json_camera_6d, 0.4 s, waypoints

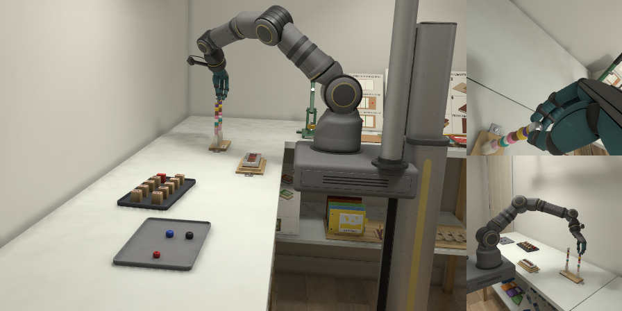R -45 -207 1755, -3 97 23, 47 -19 86, 7, tips 11 29 104, 20 49 106, 6 48 105. Base. Camera 1174, 3 -97 -23
{"arm": {"position": [-0.045, -0.207, 1.755], "rotation": [-0.881, -0.131, 0.455, 0.473, -0.186, 0.861], "gripper": 0.007, "thumb": [0.011, 0.029, 0.104], "index": [0.020, 0.049, 0.106], "middle": [0.006, 0.048, 0.105]}, "base": [0.000, 0.000, 0.000]}

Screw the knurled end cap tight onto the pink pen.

{"arm": {"position": [-0.044, -0.206, 1.754], "rotation": [-0.927, 0.058, -0.370, -0.373, -0.219, 0.902], "gripper": 0.014, "thumb": [0.011, 0.025, 0.104], "index": [0.020, 0.053, 0.106], "middle": [0.006, 0.051, 0.105]}, "base": [0.000, 0.000, 0.000]}
